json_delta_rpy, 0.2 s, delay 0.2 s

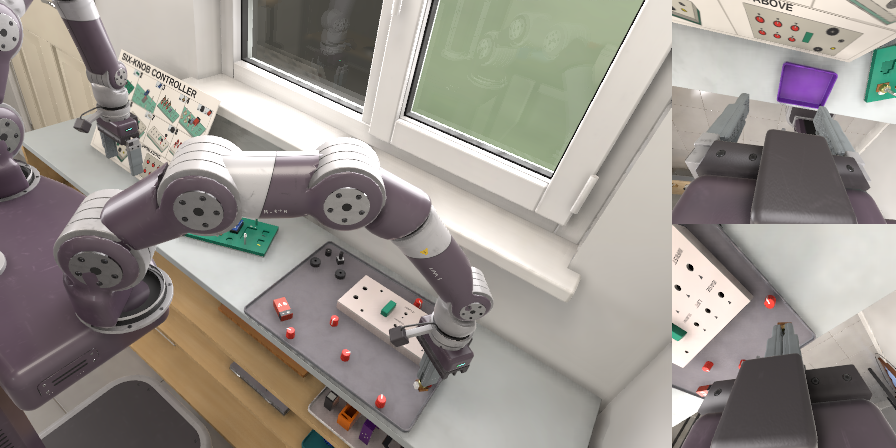R 377 -574 813, 1 0 -100, -51 -86 0, 5. L 354 298 861, 0 1 -100, 0 -100 -1, 94. Base. Camera -137 -637 1507, 67 40 -63, 60 -79 13

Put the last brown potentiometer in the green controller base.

{"right": {"position": {"x": 4.6, "y": 54.3, "z": 5.4}, "rotation": {"roll": -0.2, "pitch": 0.1, "yaw": 5.0}, "grip": 0.00}, "left": {"position": {"x": -0.2, "y": 0.5, "z": -0.1}}}
